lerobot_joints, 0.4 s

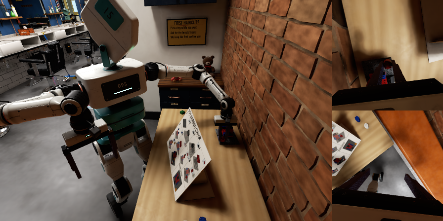R joints 116 55 -99 108 -72 97 -127, 420 -260 318, 0 0 -100, 0 -100 0, 128. L joints 72 68 -93 80 86 -69 -28, 456 480 43, 0 0 -100, -66 -75 0, 30. Torso joints 347. Base. Camera 944 -321 819, -68 50 -53, 62 79 -5
{"right_j1.pos": 115.6, "right_j2.pos": 55.4, "right_j3.pos": -98.7, "right_j4.pos": 108.0, "right_j5.pos": -72.4, "right_j6.pos": 97.4, "right_j7.pos": -127.3, "right_grip.pos": 100, "left_j1.pos": 72.0, "left_j2.pos": 68.0, "left_j3.pos": -93.2, "left_j4.pos": 79.8, "left_j5.pos": 86.5, "left_j6.pos": -69.3, "left_j7.pos": -28.4, "left_grip.pos": 24, "t1.pos": 347.3, "forward.pos": 0.0, "left.pos": 0.0, "turn_left.pos": 0.0}

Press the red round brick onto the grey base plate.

{"right_j1.pos": 115.6, "right_j2.pos": 55.4, "right_j3.pos": -98.7, "right_j4.pos": 108.0, "right_j5.pos": -72.4, "right_j6.pos": 97.4, "right_j7.pos": -127.3, "right_grip.pos": 100, "left_j1.pos": 70.7, "left_j2.pos": 67.4, "left_j3.pos": -93.4, "left_j4.pos": 79.1, "left_j5.pos": 86.3, "left_j6.pos": -67.9, "left_j7.pos": -28.4, "left_grip.pos": 0, "t1.pos": 347.3, "forward.pos": 0.0, "left.pos": 0.1, "turn_left.pos": 0.0}
